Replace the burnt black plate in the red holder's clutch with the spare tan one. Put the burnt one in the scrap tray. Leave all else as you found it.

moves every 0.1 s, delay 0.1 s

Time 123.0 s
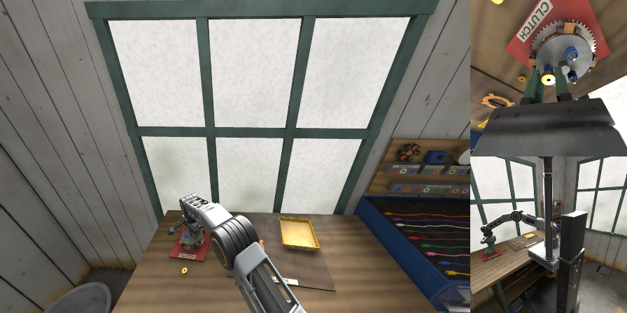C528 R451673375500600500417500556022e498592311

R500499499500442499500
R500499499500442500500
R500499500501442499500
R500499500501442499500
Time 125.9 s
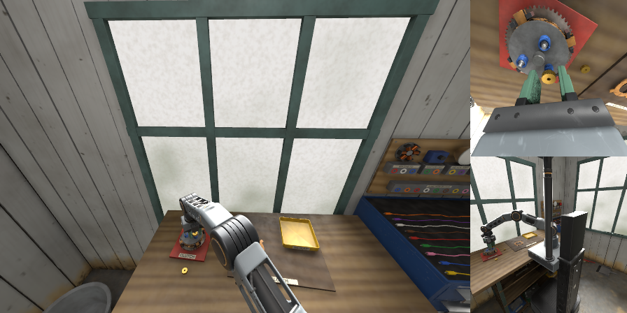C528 R451672375500600500592500540032e498591311

R500500500500546500500
R500501500500556500500
R500501500500560500500
R500501500500561501500
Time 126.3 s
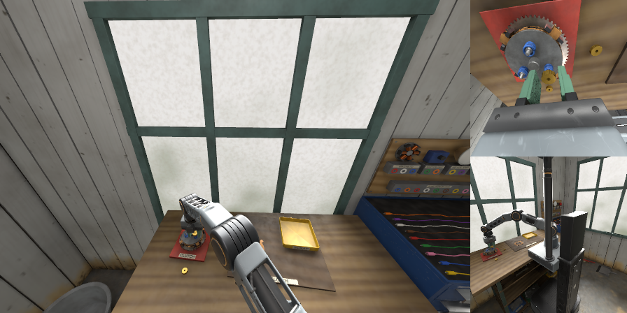C528 R451672375500600500596500473032e498592311

R500500500500562501500
R501499500499562501500
R501500500499561500500
R500501500500561500500
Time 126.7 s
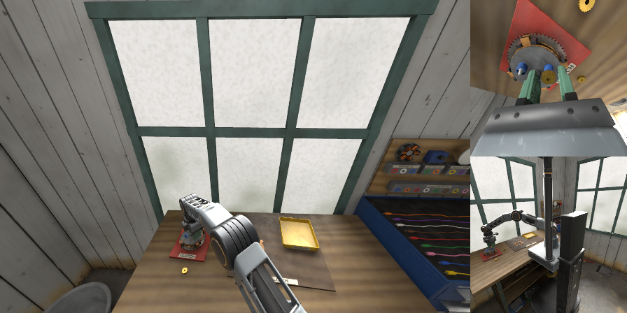C528 R451672375500600500549500413032e498592311

R500500500500561500500
R500500500500561501500
R500500500500561501500
R500500500500561501500
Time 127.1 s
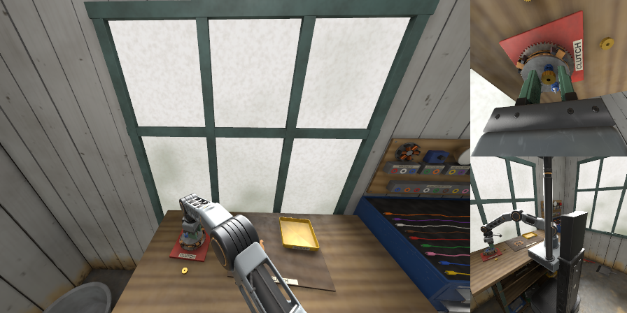C528 R451672375500600500464500407032e498592311

R500500500499561500500
R500500500499560500500
R500501500500551500500
R500500500500538501500
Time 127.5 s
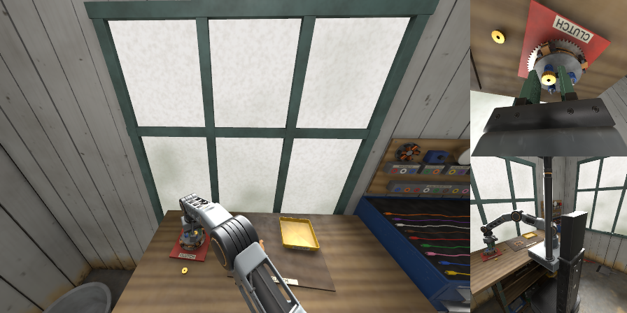C528 R451672375500600500405500468032e497592311

R500500500500521501500
hold
hold
hold
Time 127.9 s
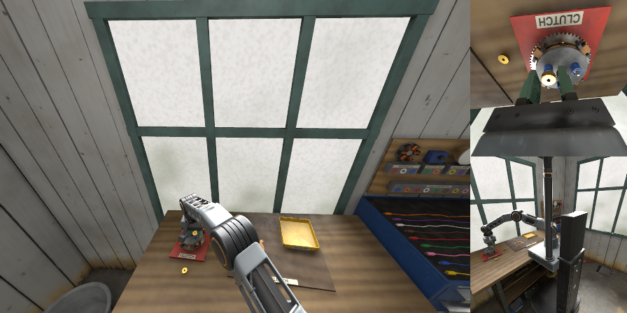C528 R451673375500600500400500503032e498592311

R501500499500500500468
hold
R500499500
hold
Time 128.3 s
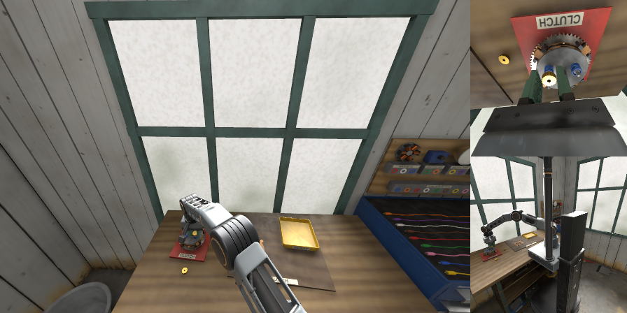C528 R451673374500600500400500503024e498592311

hold
hold
R500499500500491500500
R500499500500477500500
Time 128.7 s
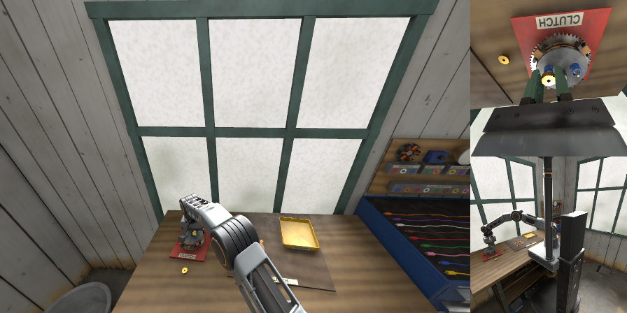C528 R451673375500600500400500502022e498592311

R500499500500461499500
R500499501501449499500
R500499501501442499500
R500499500500439499500
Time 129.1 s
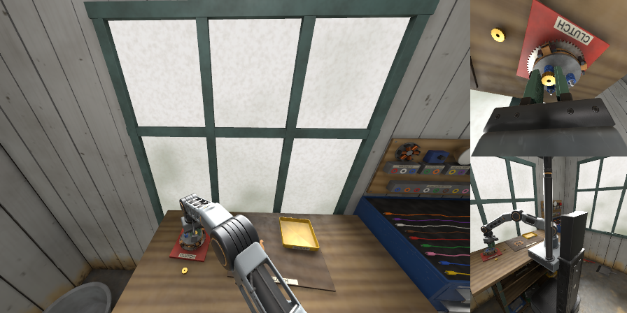C528 R451673375500600500416500445022e498592311

R500499500500438499500
R500499500501438500500
R500499500501439500500
R500499500501439499500
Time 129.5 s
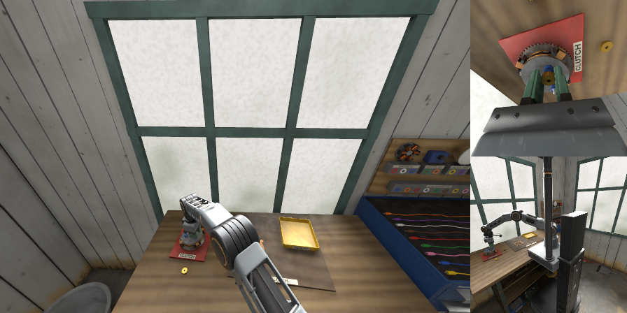C528 R451673375500600500490500401022e498592311

R500498500501439499500
R500498500501438500500
R500498499501438500500
R500498499501438500500
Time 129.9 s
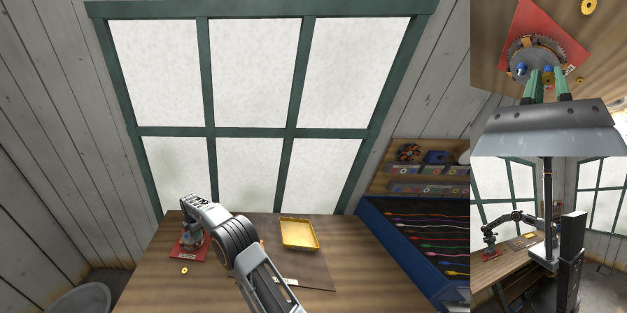C528 R451672375500600500578500437022e498592311

R500498499500439500500
R500498499500439500500
R500499499500445500500
R500500499500455500500
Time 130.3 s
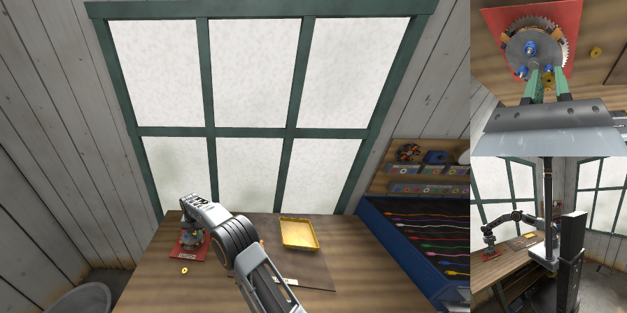C528 R451672375500600500600500509022e498592311

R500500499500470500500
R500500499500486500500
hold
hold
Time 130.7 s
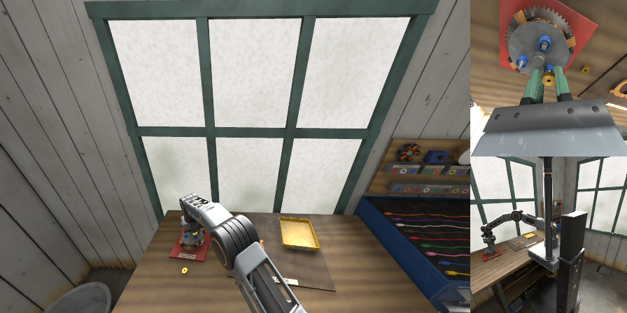C528 R451672375500600500590500544022e498592311

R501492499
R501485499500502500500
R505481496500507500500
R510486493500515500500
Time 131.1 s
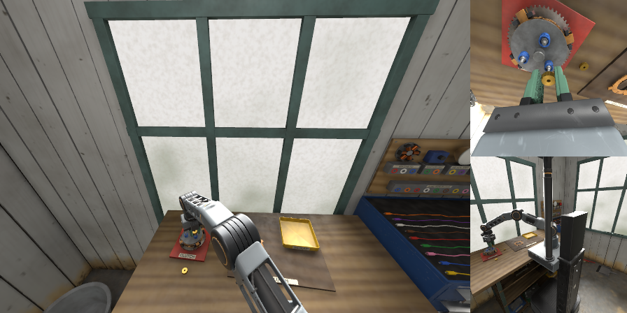C528 R451668374500600500591500542022e498590310

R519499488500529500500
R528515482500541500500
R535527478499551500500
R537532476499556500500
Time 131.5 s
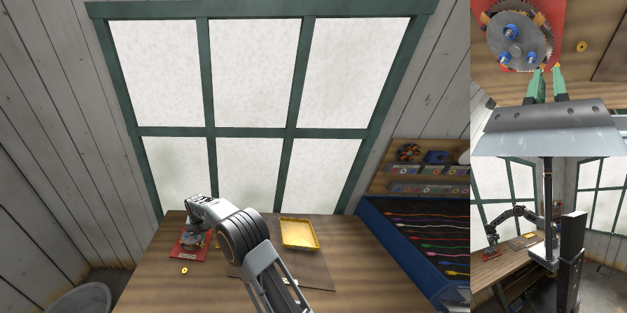C528 R460670368500600500600500497012e502581307

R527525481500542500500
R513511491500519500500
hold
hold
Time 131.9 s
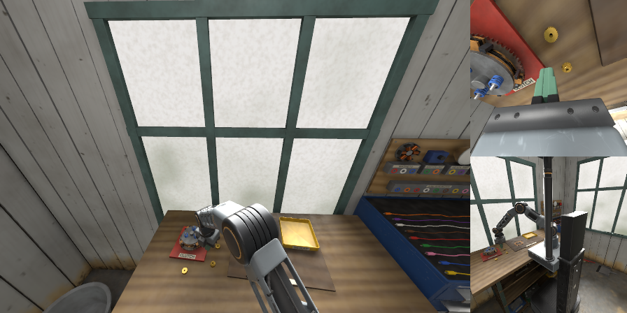C528 R469678362500600500587500451000e506576306

R503505496498500501532
R507510490496500502500
R512516485494500503500
R514518483493500504500
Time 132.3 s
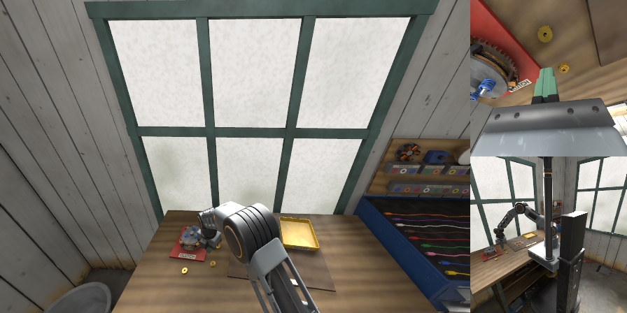C528 R471681359498600496587500451000e506577306

R512517485493500504500
R508511490495500503500
R504505494
R502502498
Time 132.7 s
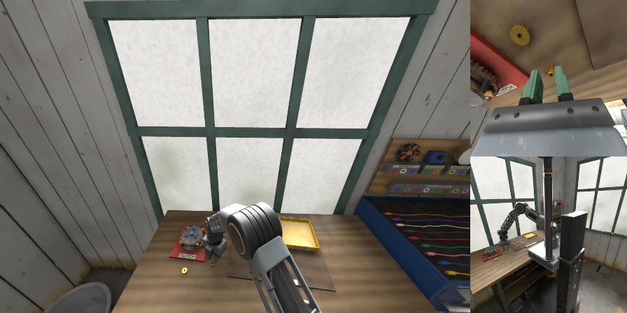C528 R475687354493599488587500450029e508577308

hold
hold
hold
R500506499
R500513500
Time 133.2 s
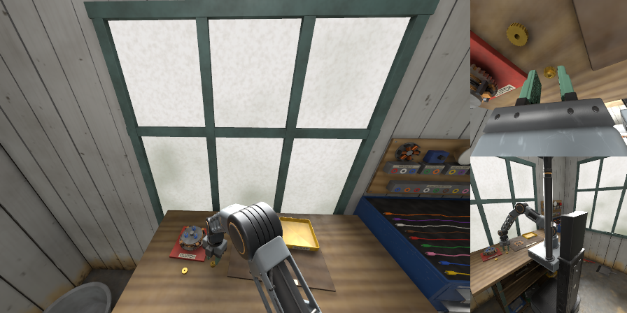C528 R475687354493599488587500450032e509577308

R500515500
R500512500
R500507500
R500503500
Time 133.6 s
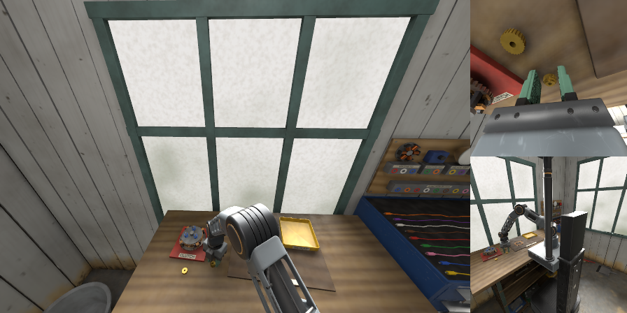C528 R475692354493599488587500450032e507580310

hold
hold
R500500500500500500468
R500500500
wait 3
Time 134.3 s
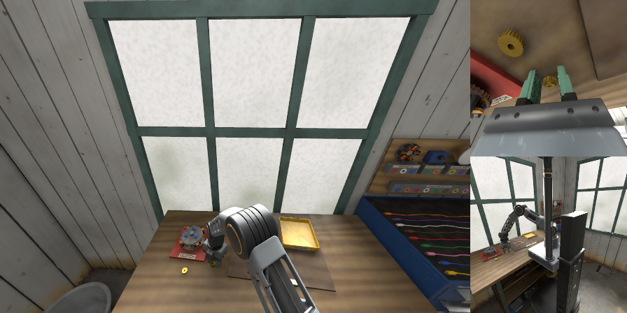C528 R475693354493599488587500450027e507581310

hold
hold
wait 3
R500494500503500498500
R500489500506500496500
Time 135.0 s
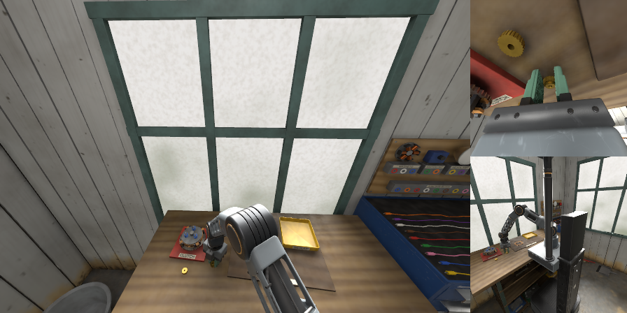C528 R475693354493599488587500450022e507581310

R501487499512500493500
R503488499518500490500
R503489499522500488500
R502491498523500487500
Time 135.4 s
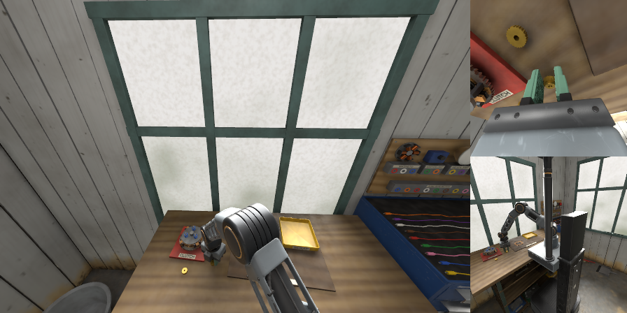C528 R476688353503600504587500450022e506575304

R501494498523500487500
R501495498524500486500
R502496498525500486500
R502497498525500487500
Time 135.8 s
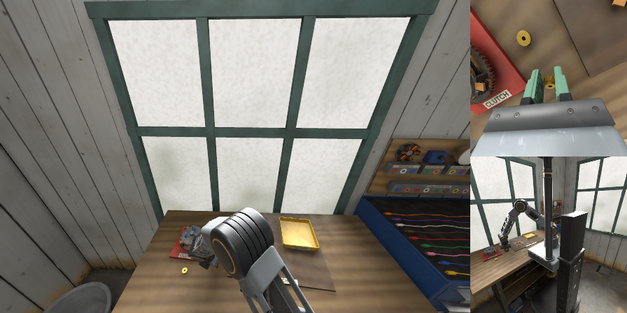C528 R477685353521591536587499451022e500572297

R501498499525500487500
R501499499524500487500
R501501498524500487500
R501503498523500488500
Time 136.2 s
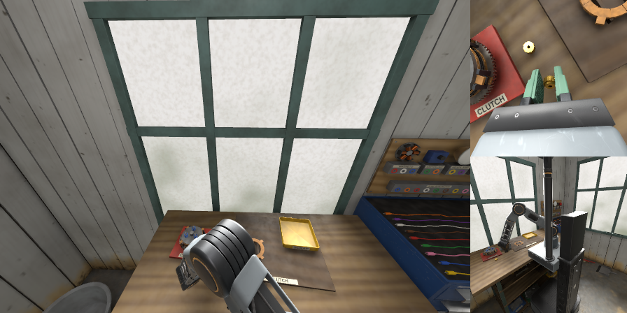C528 R477685352537567565587499451022e491577293

R501504498519500490500
R501505498514500493500
R501505498508500496500
R501506499
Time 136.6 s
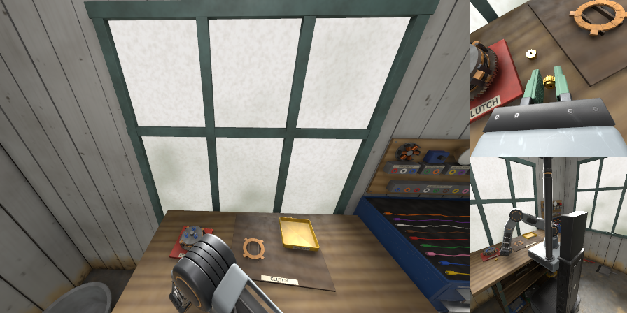C528 R478686351545541580587500451022e483588292

hold
hold
hold
R500501500500501500510
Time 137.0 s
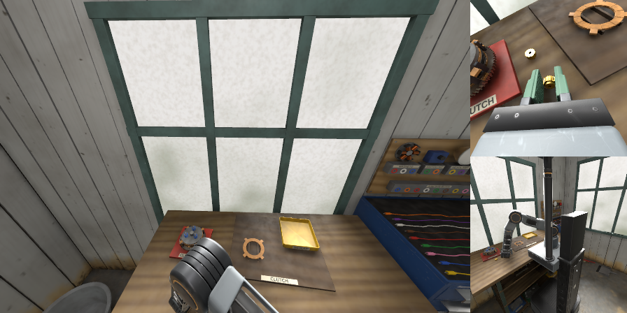C528 R478687351545538581587500451022e481590293

hold
hold
hold
hold
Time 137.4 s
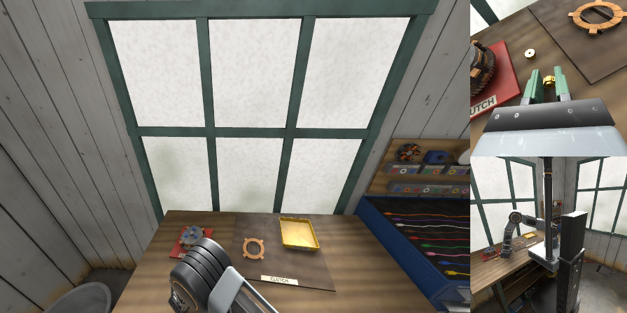C528 R478688351546537581587500450029e481590293

hold
hold
hold
hold
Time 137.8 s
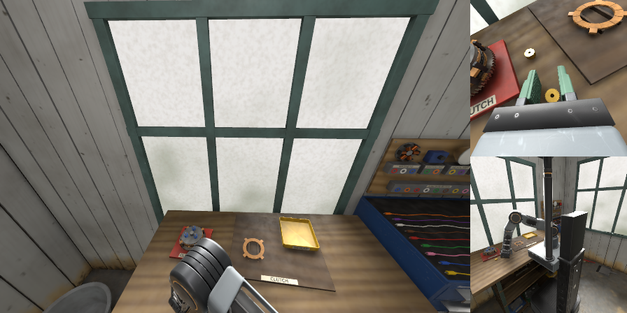C528 R478688351546538581587500450032e481590293

hold
R499492501499501500500
R498484503497504502500
R495479507492515506500
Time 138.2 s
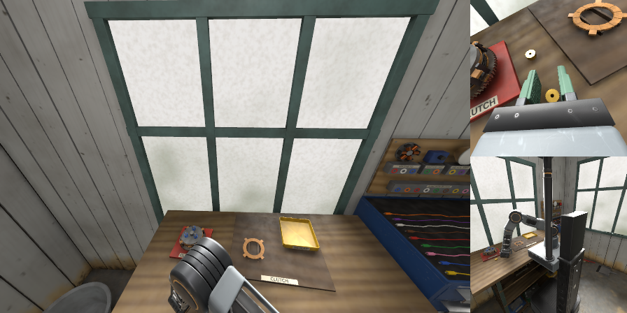C528 R478686351547538580586500450032e482590292

R492479510486525510500
R487482513484531515500
R485485513485533518500
R484488513486534520500
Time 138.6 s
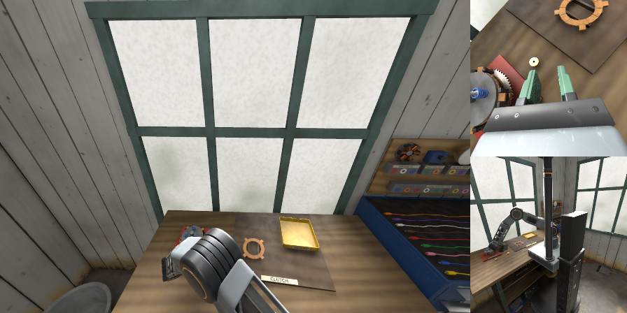C528 R473678356562560551563501422032e486584294

R483488513488535522500
R482488514492535523500
R481487515495534524500
R480487515498534525500
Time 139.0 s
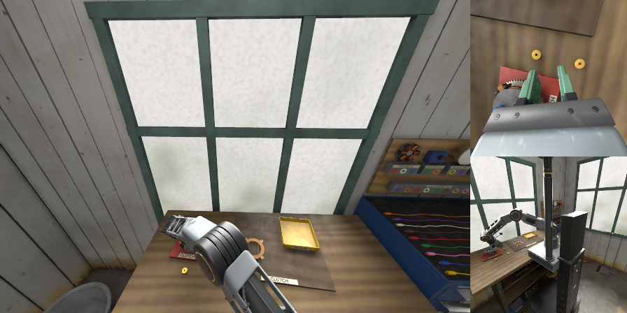C528 R465672362550586506511501401032e491590304

R480486516500534525500
R480487517503534524500
R480488518506534523500
R481495518508531520500
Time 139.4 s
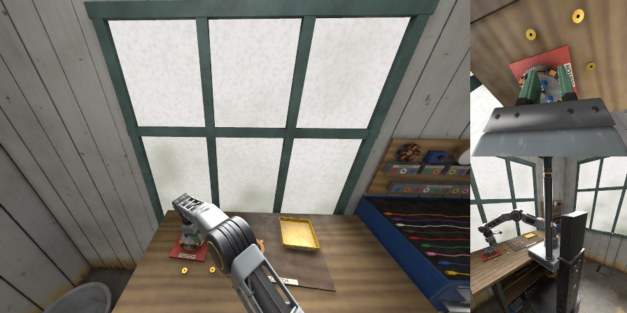C528 R457667368521597493468500405032e496591309

R484502516509526516500
R490510510506517510500
R495513504503507505500
R499510501
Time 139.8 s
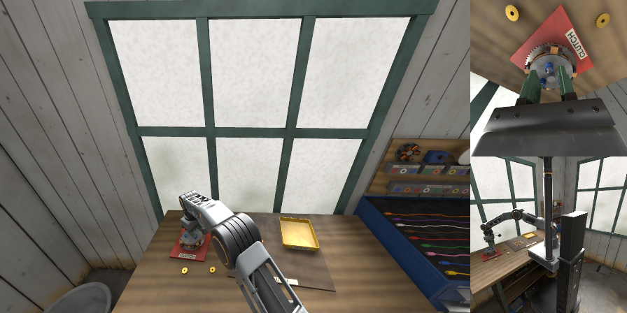C528 R452669374501600499439500421032e498589310

hold
R500500500500500500500
hold
R500501500500500500496
R500504499
R501508499
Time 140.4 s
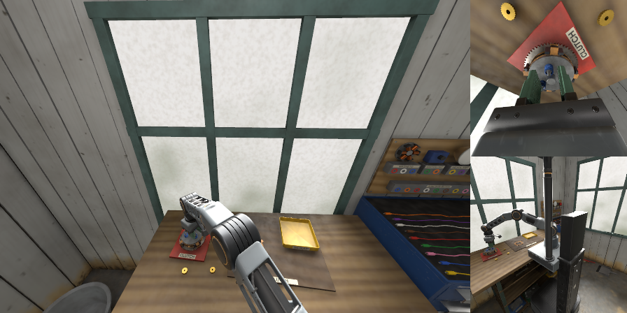C528 R452670374500600500439500421032e498590310

R500512500
R500514501
R500512500
R500508500
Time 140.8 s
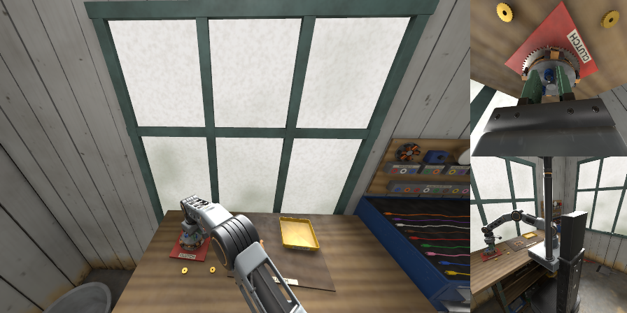C528 R452675374500600500439500421028e498592311

R500504500
hold
hold
hold
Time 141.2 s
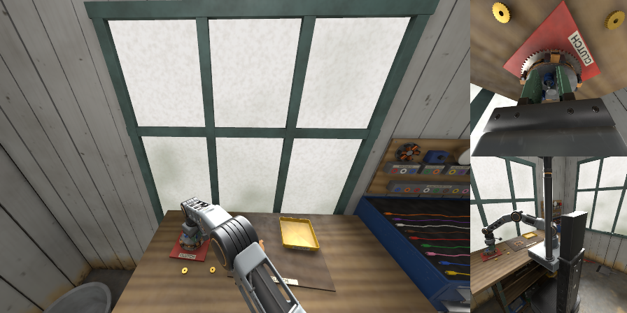C528 R452677374500600500439500421028e497593311

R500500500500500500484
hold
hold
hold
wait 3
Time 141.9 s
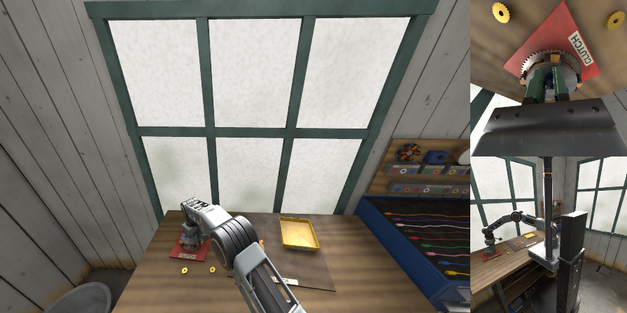C528 R452677374500600500439500421017e497593311

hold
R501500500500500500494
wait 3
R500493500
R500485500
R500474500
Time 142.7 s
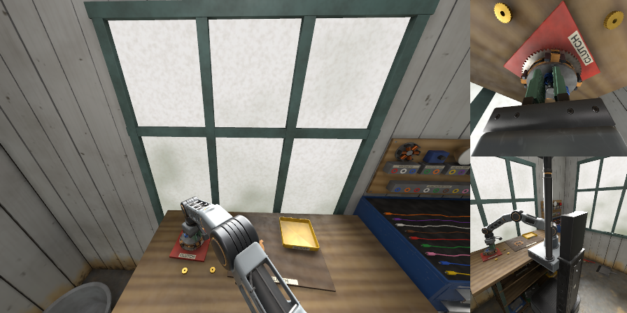C528 R452674374500600500439500421017e498592311

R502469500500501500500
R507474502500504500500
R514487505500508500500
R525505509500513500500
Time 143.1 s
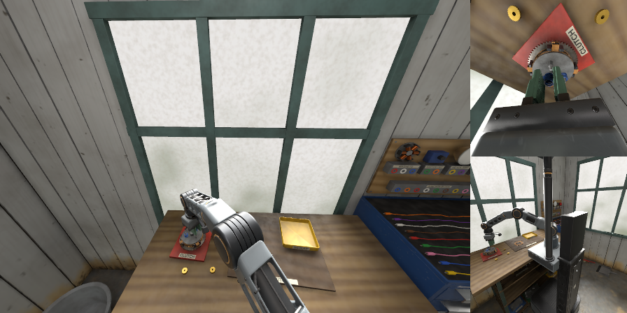C528 R453665375500600500436500423018e500587310

R533519512500517500500
R540528514500520500500
R542533515500522500500
R540536514500521500500
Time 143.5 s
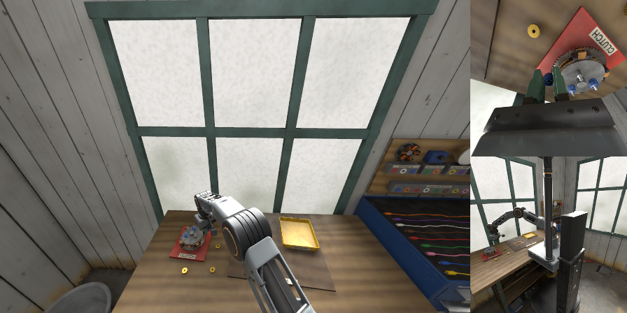C528 R468673380500600500419500442017e505586312

R534537512500518500500
R522533508500511500500
R511528503500506500500
R503520501
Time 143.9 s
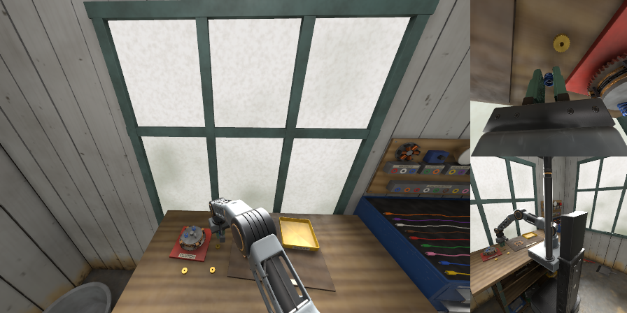C528 R480689384500600500408500462017e510593319

R501513500
hold
R500502500
hold
